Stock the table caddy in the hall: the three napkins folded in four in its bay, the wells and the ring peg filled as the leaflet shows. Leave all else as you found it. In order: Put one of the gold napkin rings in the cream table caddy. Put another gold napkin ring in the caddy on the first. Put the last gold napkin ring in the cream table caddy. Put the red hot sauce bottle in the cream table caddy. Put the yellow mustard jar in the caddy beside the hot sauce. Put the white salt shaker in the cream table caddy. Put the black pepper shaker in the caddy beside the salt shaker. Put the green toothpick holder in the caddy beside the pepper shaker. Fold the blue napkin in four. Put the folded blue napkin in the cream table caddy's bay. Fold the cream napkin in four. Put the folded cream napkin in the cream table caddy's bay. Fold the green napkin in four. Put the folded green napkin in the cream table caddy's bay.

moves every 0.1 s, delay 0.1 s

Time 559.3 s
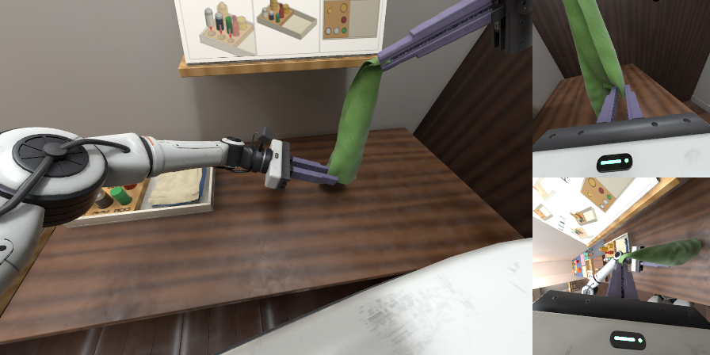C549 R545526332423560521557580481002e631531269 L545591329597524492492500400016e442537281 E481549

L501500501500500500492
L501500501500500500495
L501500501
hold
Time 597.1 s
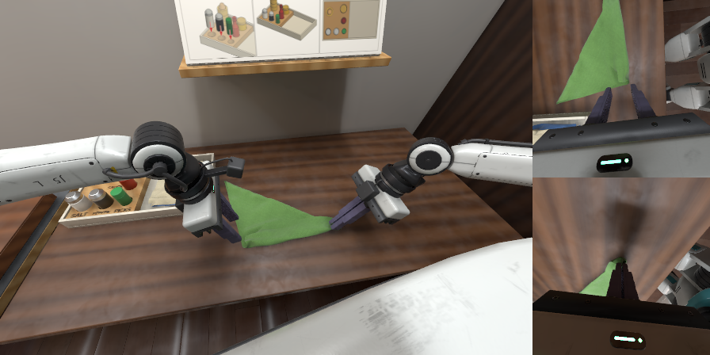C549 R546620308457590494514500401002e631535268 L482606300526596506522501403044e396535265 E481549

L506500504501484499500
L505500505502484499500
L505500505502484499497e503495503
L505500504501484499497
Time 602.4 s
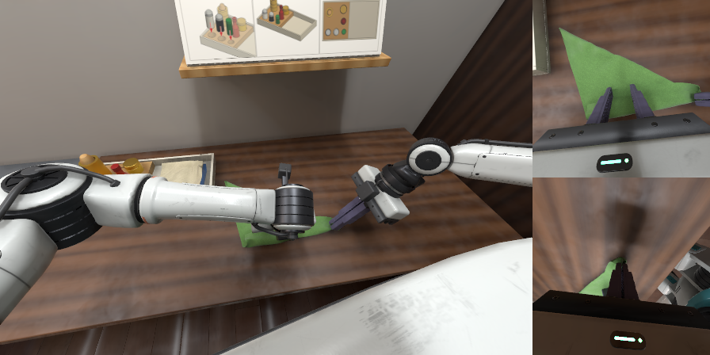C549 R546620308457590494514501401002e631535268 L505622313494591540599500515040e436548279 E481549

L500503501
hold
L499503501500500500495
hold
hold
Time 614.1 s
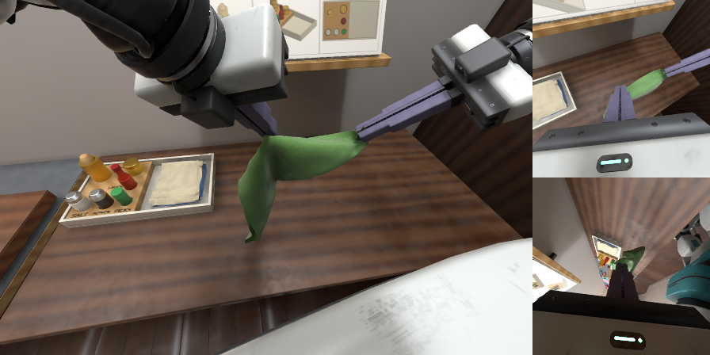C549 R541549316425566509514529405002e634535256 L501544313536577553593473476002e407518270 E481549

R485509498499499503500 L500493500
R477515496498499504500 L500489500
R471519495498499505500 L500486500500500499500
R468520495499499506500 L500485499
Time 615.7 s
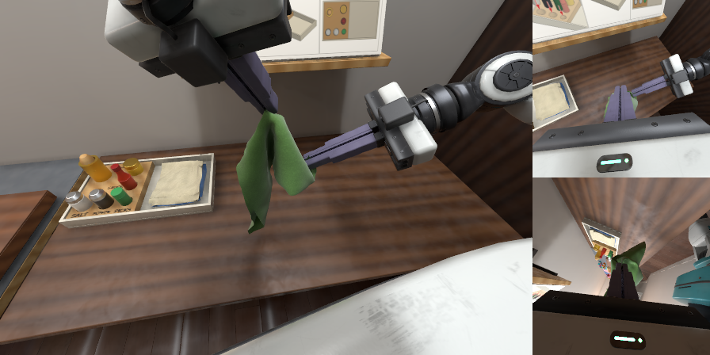C549 R519563313417555503514526404002e633534263 L501534313537577553593472476002e408513269 E481549

hold
hold
hold
hold
R501500499 L500501499
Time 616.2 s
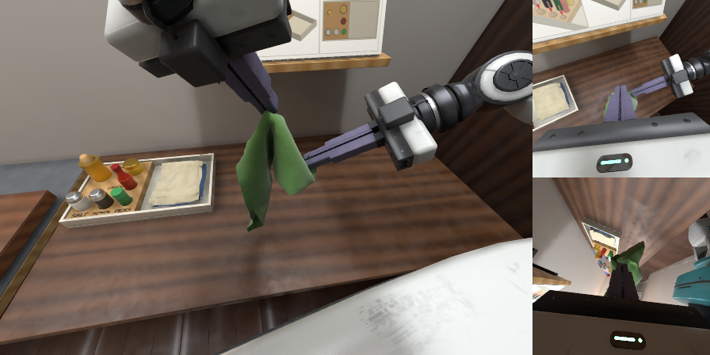C549 R519563313417555503514526404002e633534263 L501534313537577553593472476002e408513269 E481549

R505498497500500499500 L499504496
R510495495501500498500 L498508493
R517491491501500496500 L497515487
R524488488501501495500e505506479 L496521482e495505498
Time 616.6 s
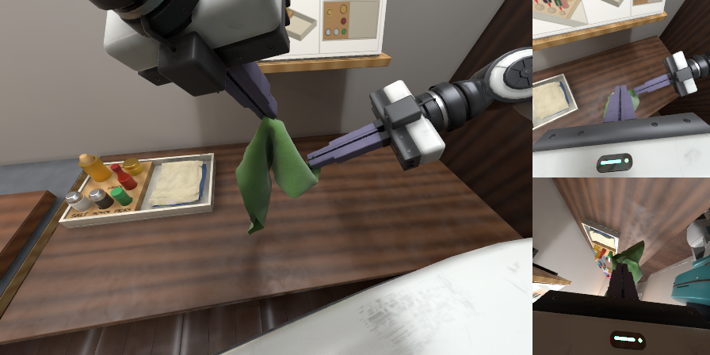C549 R522561311418557504514527405002e634534258 L501537310537576553593472476002e406515269 E481549

R528487487501501495500 L496525479e489509496
R528489487501501495500e503506477 L496527480e490509495
R523497491500501494500 L497528486498500501500e494512499
R516504496500501495500 L499526492497499501500e499511502
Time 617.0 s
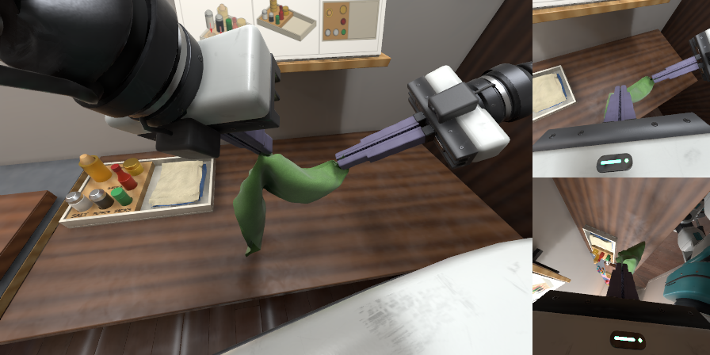C549 R533557306422562507514528405002e635537250 L499547303537576553593472476002e402517267 E481549

R510512502500501496500 L501528499497498502500
R506519505500500497500 L502528503497498502500
R505522509499500497500 L503527507497499502500
R504522511499501497500 L503527510497499503500
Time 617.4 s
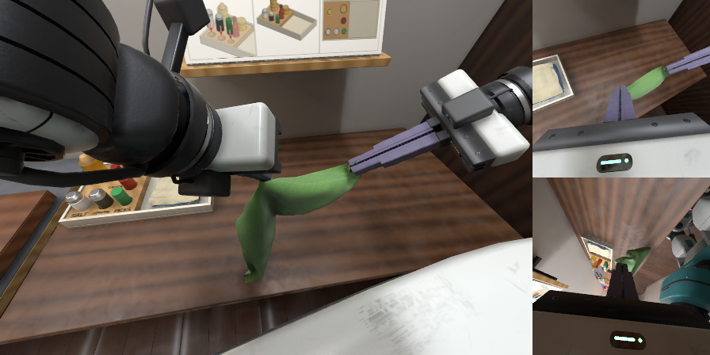C549 R538562307426567507515526405002e635536247 L499560302533580550594474480002e404524270 E481549

R504523514499501496500 L503526512497498503500
R504524516499501496500 L503526514498498502500
R504525517499501496500 L503526516498498502500
R504525517499502496500 L503525517497498502500
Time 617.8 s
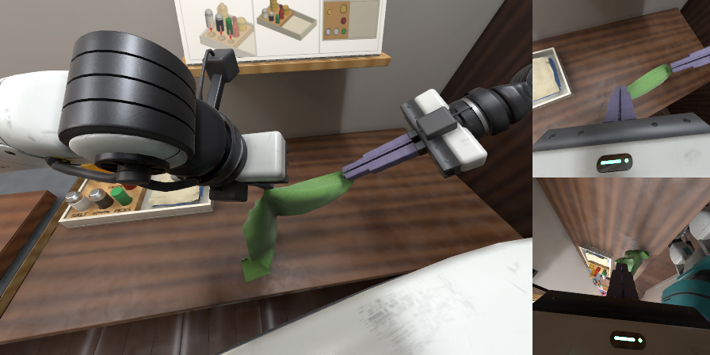C549 R540571312429571506515524404002e635535251 L501571307529583548596476483002e407528272 E481549

R504524517499501496500 L504525517497498502500
R504524517499501496500 L503526517498498502500
R504525518499501496500 L503525517498499503500
R504525518499501496500 L503525517497499502500
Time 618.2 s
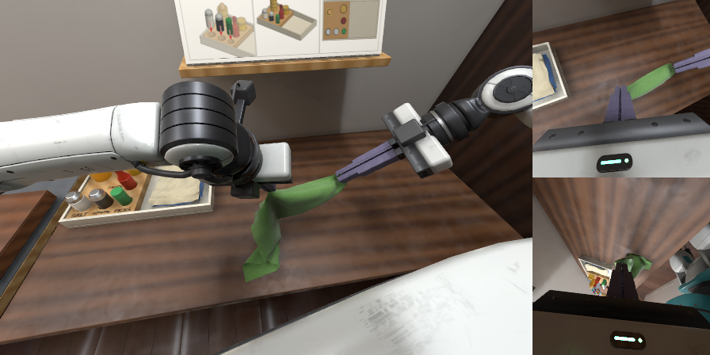C549 R542583320434575505515520403002e634534258 L502582314525586545597479487002e412533274 E481549

R504524517498501496500 L504525517497498502500
R504524517498501496500 L503525516498498502500
R504522517499501496500 L503523516498498503500
R503522517499501495500 L503522516497498503500
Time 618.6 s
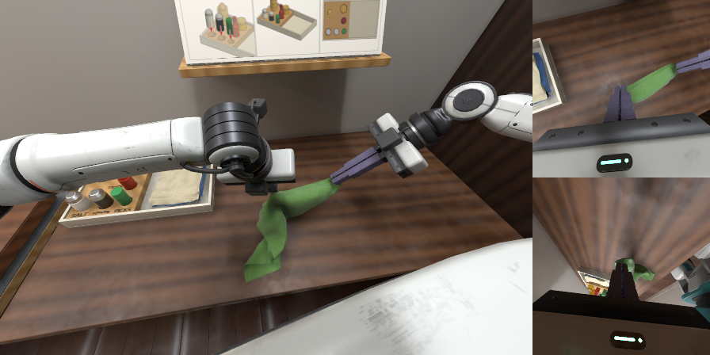C549 R543595328439579503515516403002e631534268 L504595323520589541598483490002e419539277 E481549

R503521516499501495500 L503522516497498503500
R504521516498501496500 L503522516497498502500
R504521516498501496500 L503521516497498502500
R503521516499501496500 L503521516497498503500
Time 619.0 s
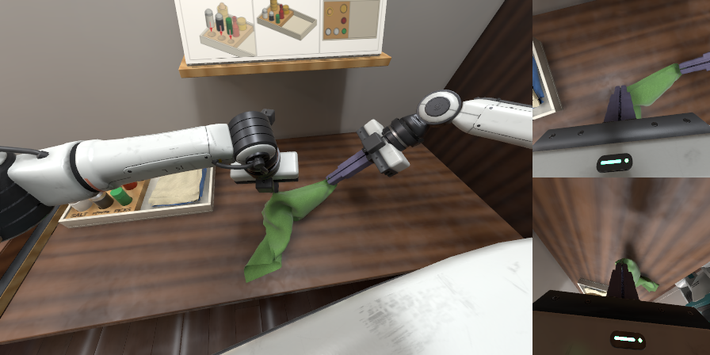C549 R545603335443582502515513402002e628535275 L506604329515591538599486494002e425542278 E481549

R503520516499501496500e491500518 L503521516497498503500
R504520515498501496500 L503520515498498502500
R503517514499501496500 L502518513499498502500
R502515511499500497500 L502515511
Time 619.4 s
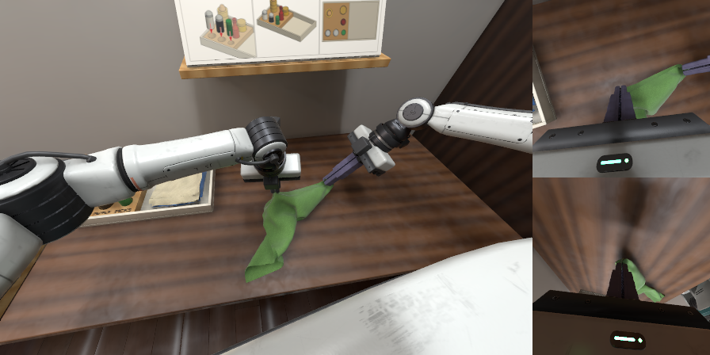C549 R546614342449586500515508401002e623537284 L507615337510594533600490498002e435546280 E481549

R502511509499500498500 L502511509
R501509507 L501509507500500500500
R501506505500500499500 L500507505
R501504503 L500505503
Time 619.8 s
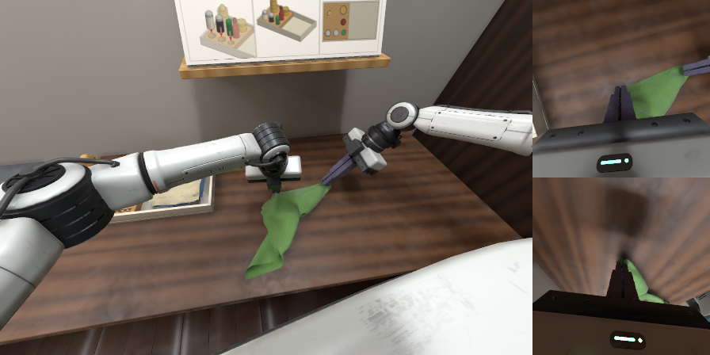C549 R547618346451587499515507401002e621538287 L508619340509594533600491498002e438548280 E481549

R500502501
hold
hold
hold
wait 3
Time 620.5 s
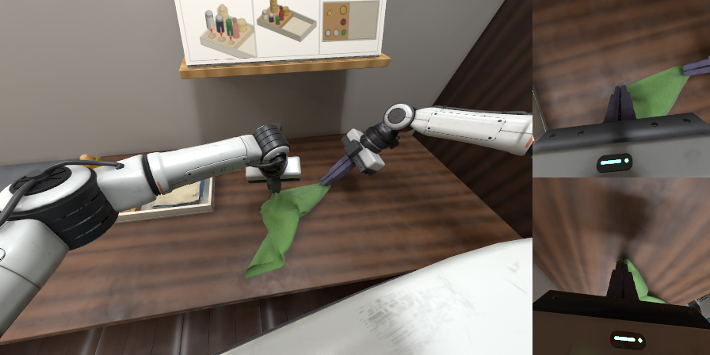C549 R547620347451587499515507401002e620538288 L508621341509594533600491498002e438549279 E481549

L500499501500500500511
L500499502500500500525
L500499502
L500498501500500500528
L500498501
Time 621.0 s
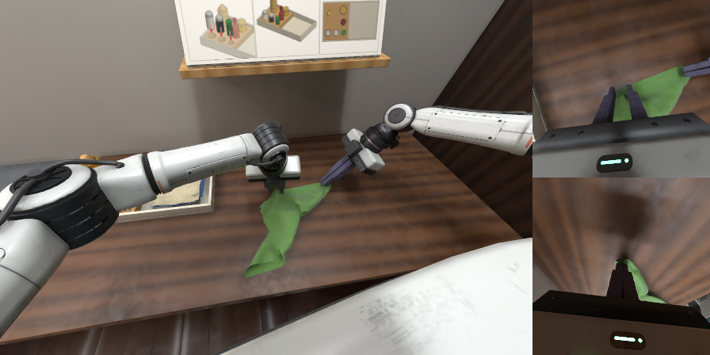C549 R547620347451587499515507401002e620538288 L508620342509594533600491498037e439549279 E481549

L500499501
L500499501
hold
hold
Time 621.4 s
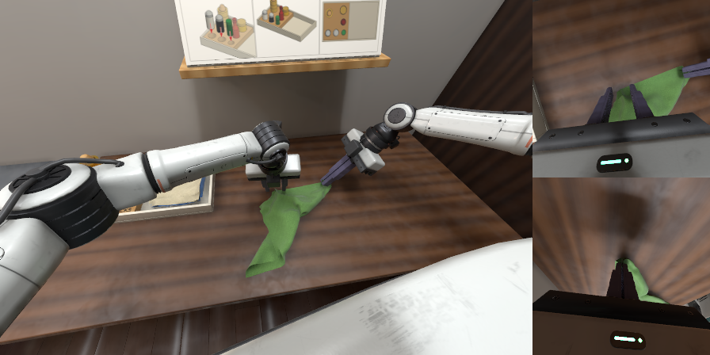C549 R547620347451587499515507401002e620538288 L508619342509594533600491498040e439548280 E481549

hold
L499496500500502500503
L498491499500505501504
L496485499500508501500
L495482498499512501500
